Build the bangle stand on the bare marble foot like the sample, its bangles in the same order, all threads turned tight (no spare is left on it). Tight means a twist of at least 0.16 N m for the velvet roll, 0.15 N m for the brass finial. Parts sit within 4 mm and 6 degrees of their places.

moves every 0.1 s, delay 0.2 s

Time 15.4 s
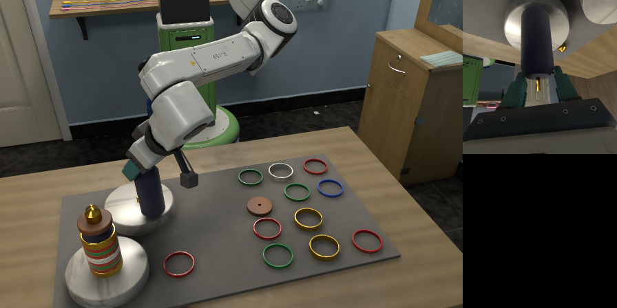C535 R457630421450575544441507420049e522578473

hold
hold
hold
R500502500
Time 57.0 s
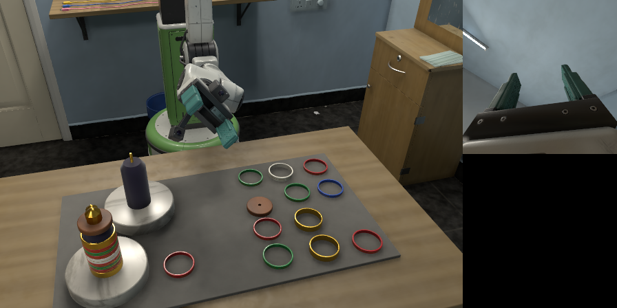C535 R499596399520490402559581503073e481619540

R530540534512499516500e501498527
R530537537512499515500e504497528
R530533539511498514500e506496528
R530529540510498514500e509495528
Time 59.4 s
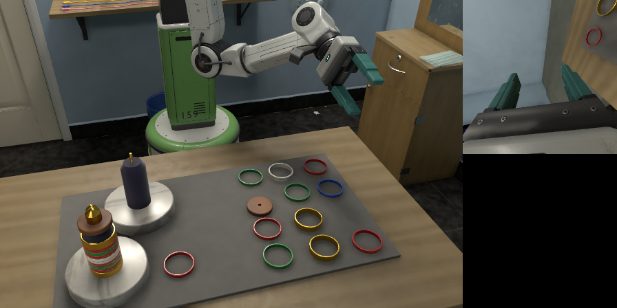C535 R570600436536533413463591520073e487618526

R505499494496491512500e483492465
R503502494496492513500e483490467
R501504494496493513500e483489468
R499505495496493513500e483488470
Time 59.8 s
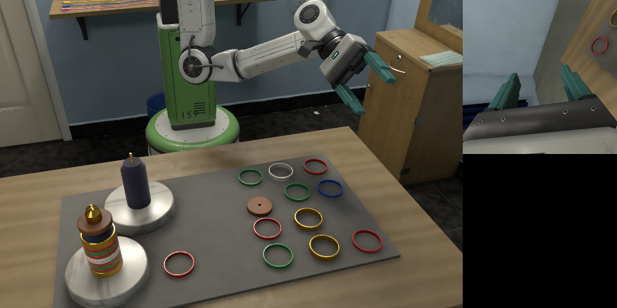C535 R573599433541535416445583508073e480615511

R497506494496494514500e483487471
R495507494497494514500e483486472
R494509494497494514500e483485474
R491510494497495513500e484485476
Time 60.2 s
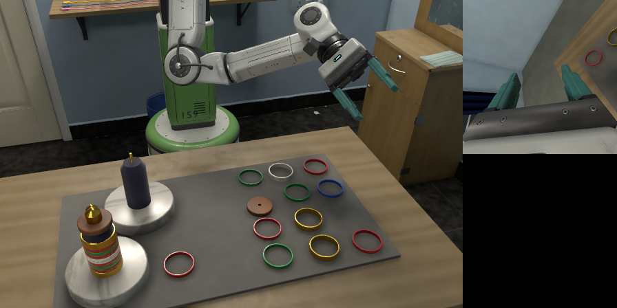C535 R572601431541538417429571497073e472609499

R490510494498496513500e485484478
R489510494498496513500e486484479
R488510493498496513500e486484481
R486510493498497513500e487484482
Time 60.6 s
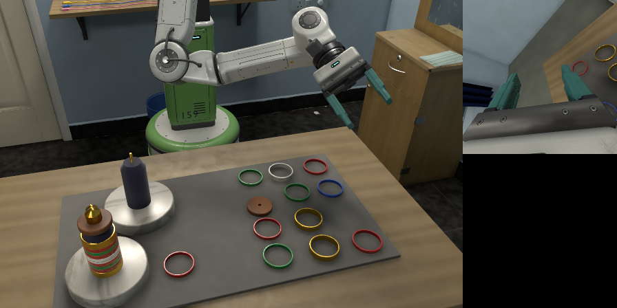C535 R568605428539543419417555489073e466603489

R485509493498498513500e487484483
R485510493498498512500e488485485
R484510493499498511500e488485486
R484508493499498511500e489485487
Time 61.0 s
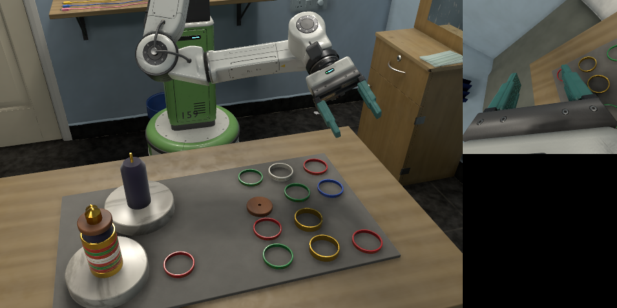C535 R563609425535547419410540484073e461598484

R485507494499498510500e490486489
R485507494499499510500e491487490
R485507494499499509500e492487491
R486506494499499508500e492488492
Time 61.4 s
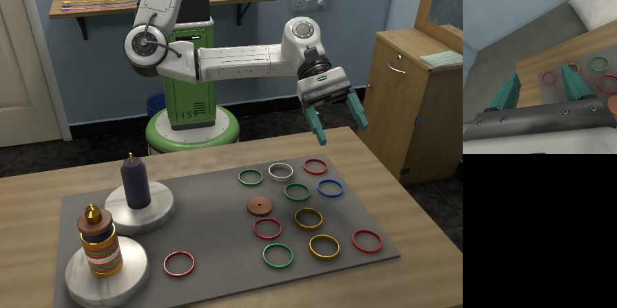C535 R556614422528551419405523481073e455590477

R486505494500500508500e493489493
R487504495500500507500e495490493
R489503496500500506500e495491494
R490503497500500505500e495493495
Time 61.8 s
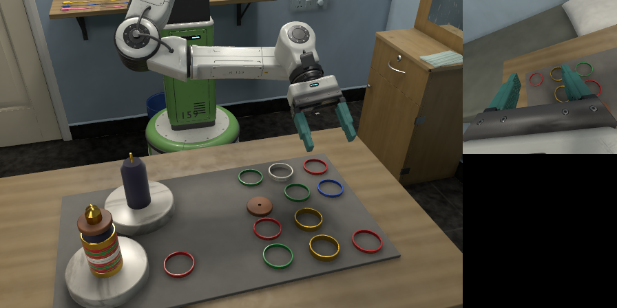C535 R549616420522554419403510480073e452585474

R491503497499500505500e496494496
R492502497499500504500e496494497
R494501498500500503500
R496501499500500502500
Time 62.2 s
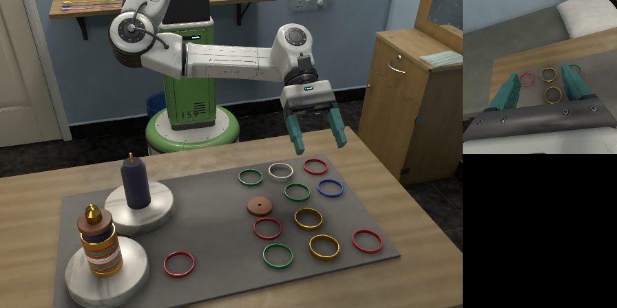C535 R545618418519555418402503480073e450582473

R497501499
R498500499500500501500
hold
hold
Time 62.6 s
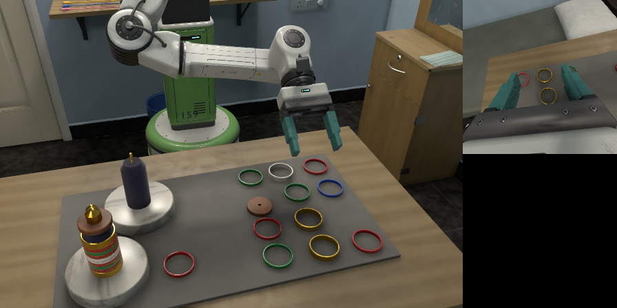C535 R543618417517555418402500480073e450581472

hold
R500510501
R500522501
R500536500
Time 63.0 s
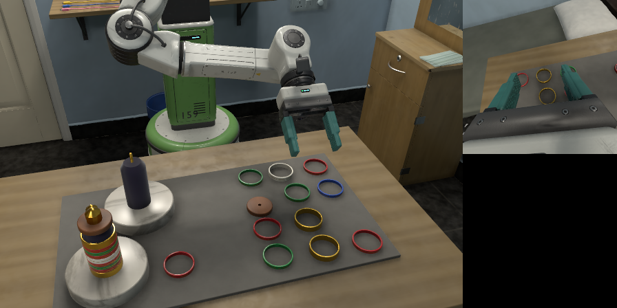C535 R543620418517555418402500480073e450582473

R501545500
R501550501
R500548501
R500538501
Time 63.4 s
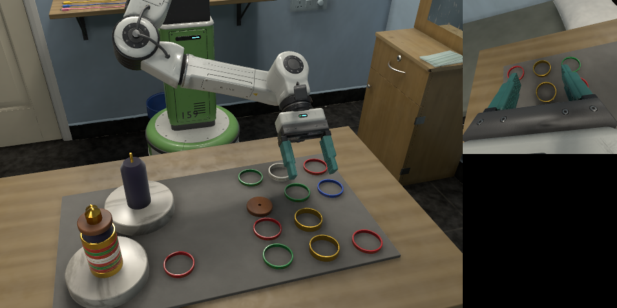C535 R544638417517555418402500480073e452588477

R500526501
R500513501
R500504500
hold
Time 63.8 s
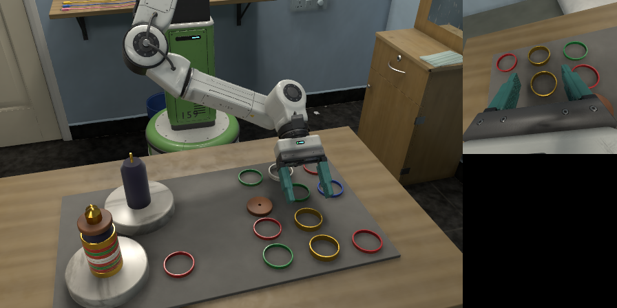C535 R544650418517555418402500480073e455592479

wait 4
R499499500
hold
R500499500
hold
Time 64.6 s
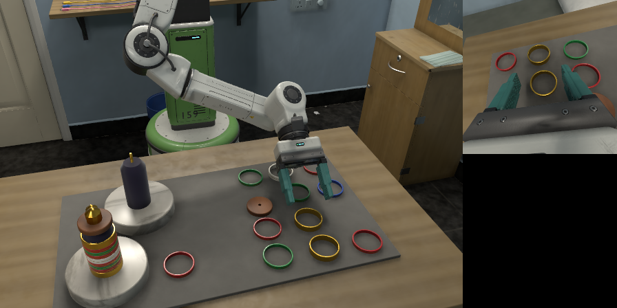C535 R543650418517555418402500480073e455592479

hold
R501510495
R502520491
R502524492
R501522495
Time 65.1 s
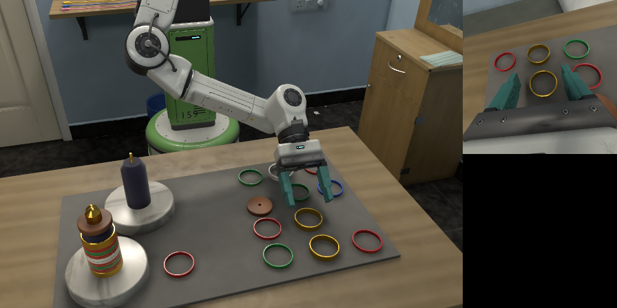C535 R544654416517555418402500480073e457593479

R500514498
hold
hold
R500499500500500500481
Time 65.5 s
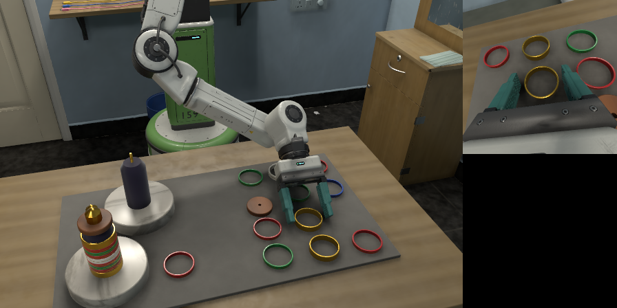C535 R544660414517555418402500480073e460594480

hold
hold
hold
hold
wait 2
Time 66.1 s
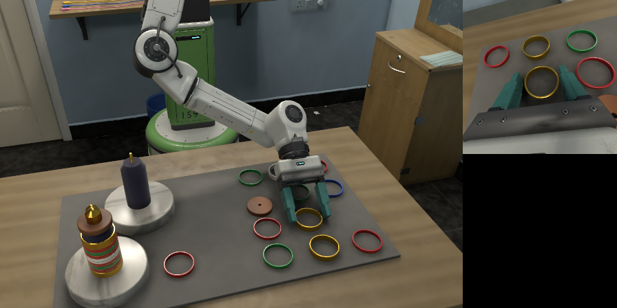C535 R544660414517555418402500480060e460594480

R500500500500500500493
R500500500500500500504
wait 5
R499489500
R495477501
R481470501
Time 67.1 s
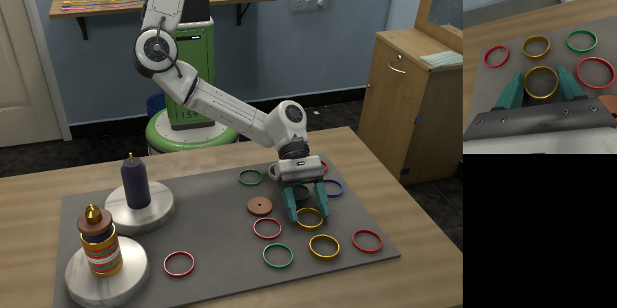C535 R544659414517555418402500480059e459594480

R466469503500501499500
R455471504
R451475504500502500500
R449477504
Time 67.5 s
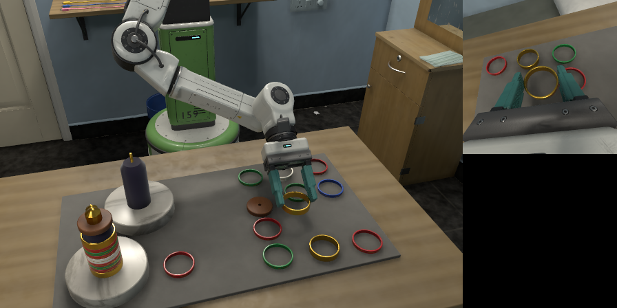C535 R531646416517555418402501480059e444587481

R449478504500502500500
R449477504500502500500
R449477504500502500500
R449478504500502500500
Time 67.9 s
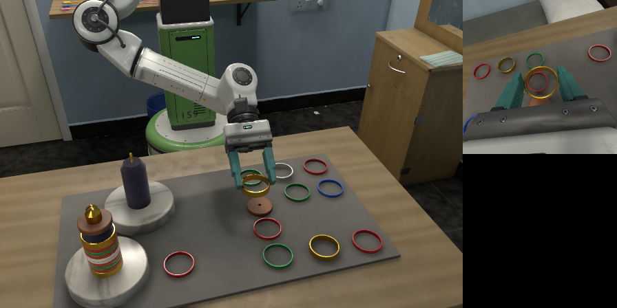C535 R510636418515555418401501483059e425577487

R449478504500502500500
R449478505500502501500e464470528
R449478504
R449479504500502500500
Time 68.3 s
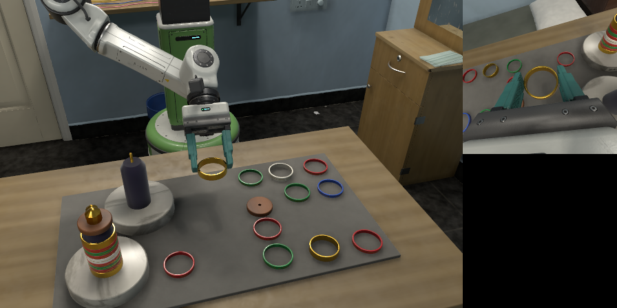C535 R488627420512555418401500486059e408564498

R448481504
R448486505500502500500
R449492505500502500500
R459498504
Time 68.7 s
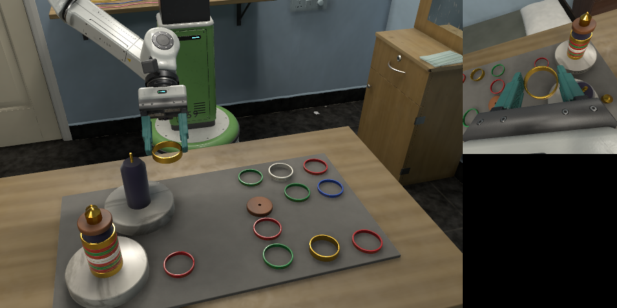C535 R465619422510556417401500488059e397550512

R471501502500501500500
R485501501
hold
hold
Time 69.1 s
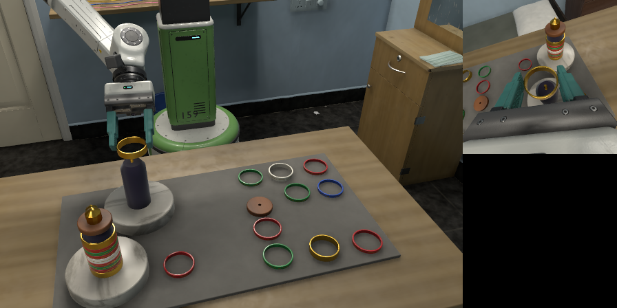C535 R452619424509556417401501490059e393546522

hold
hold
hold
R501500500
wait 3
